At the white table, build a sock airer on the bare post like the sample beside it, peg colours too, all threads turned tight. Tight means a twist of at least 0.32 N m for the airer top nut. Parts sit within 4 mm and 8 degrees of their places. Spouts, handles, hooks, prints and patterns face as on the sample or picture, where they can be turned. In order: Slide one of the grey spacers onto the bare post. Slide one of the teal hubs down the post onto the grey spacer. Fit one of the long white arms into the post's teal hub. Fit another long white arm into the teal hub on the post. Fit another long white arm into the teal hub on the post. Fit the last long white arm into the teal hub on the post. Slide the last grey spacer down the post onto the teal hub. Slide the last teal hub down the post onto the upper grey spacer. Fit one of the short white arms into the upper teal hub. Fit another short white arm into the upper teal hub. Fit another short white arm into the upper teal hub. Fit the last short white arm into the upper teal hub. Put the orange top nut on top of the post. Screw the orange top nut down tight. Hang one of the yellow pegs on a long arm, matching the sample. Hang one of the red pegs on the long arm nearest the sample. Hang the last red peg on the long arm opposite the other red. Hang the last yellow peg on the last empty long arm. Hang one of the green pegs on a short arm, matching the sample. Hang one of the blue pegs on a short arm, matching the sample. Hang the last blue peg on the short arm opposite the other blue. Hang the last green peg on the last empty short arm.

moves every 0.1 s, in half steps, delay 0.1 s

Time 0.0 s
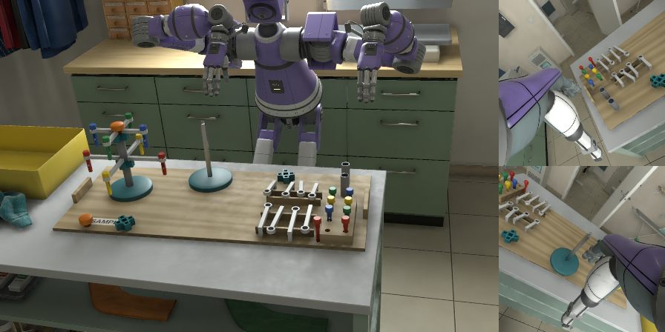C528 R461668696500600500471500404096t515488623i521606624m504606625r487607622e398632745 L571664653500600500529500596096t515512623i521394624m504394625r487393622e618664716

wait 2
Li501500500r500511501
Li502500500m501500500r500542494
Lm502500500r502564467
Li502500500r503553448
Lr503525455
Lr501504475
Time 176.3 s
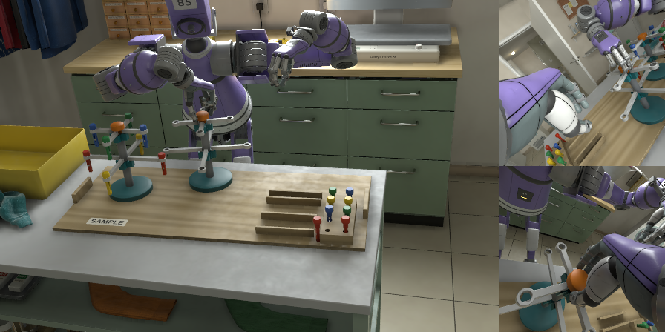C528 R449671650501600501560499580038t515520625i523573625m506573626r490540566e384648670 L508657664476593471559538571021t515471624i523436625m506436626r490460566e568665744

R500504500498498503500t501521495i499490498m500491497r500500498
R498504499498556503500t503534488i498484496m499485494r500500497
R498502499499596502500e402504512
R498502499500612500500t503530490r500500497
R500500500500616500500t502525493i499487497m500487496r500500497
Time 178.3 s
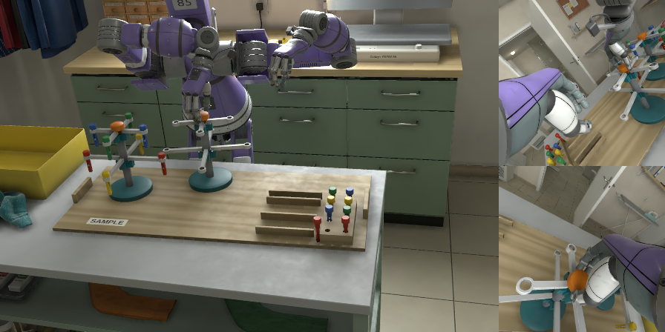C528 R449672650500600500443500418033t514522624i524570625m506570625r490543556e389616682 L508657664476593471559538571021t515471624i523436625m506436626r490460566e568665744

R501500498500524500500t504521495
Rt505519496
Rt505517496i499493499m500493498
Rt503512498i499495499m500495499
R501498498t501504500i500499500m500499500
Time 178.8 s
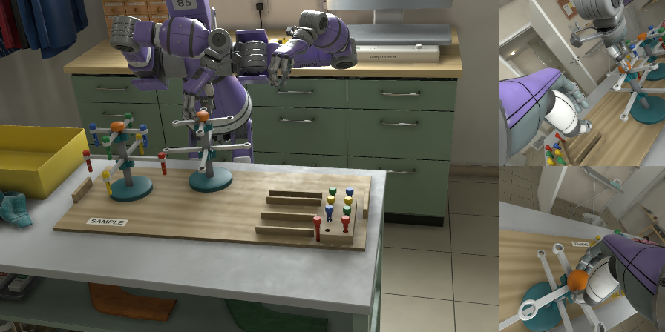C528 R449672650500600499421499438033t513522624i524570625m506570625r490543556e396615682 L508657664476593471559538571021t515471624i523436625m506436626r490460566e568665744

R501498498503490500500t500499500i500501500m500501500e495494504
R501498498503452500500t500499500m500501500
R502500501503410500500t500499500i500502500m500502500
R499500502503390500500t500499500i500503500m500503500e402512502
R499500502500386500500t500496500i500505500m500506500r500499502
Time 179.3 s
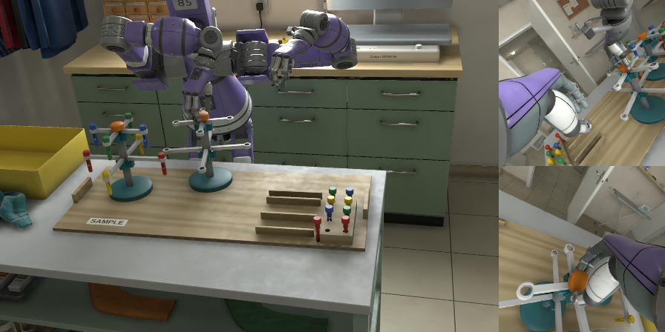C528 R449671650500600500454500411038t513519625i524572625m506572625r490543556e389615683 L508657664476593471559538571021t515471624i523436625m506436626r490460566e568665744

R500500500500386500500t501497500r500499505
R502500501501386498500m500503500r500499505e398554504
R500500500501386498500t501500500r500499505
R500500500501386498500r500499504
R498500499501390498500r500498504
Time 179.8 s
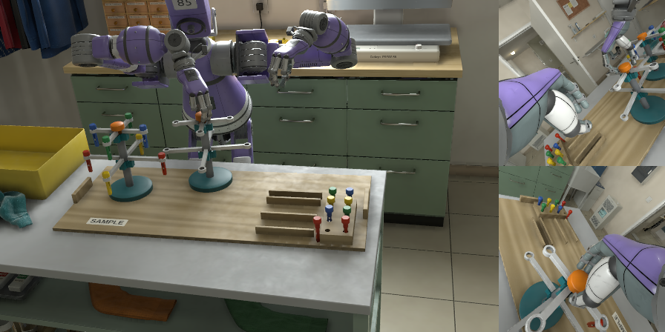C528 R449671650499600499551500414046t514516625i524576625m506577626r490542562e363626683 L508657664476593471559538571021t515471624i523436625m506436626r490460566e568665745

R500500497501390498500
R501500498503388500500r500499502e501562478
R501500498503386500500
R501500498500384500500
R500502500500386500500
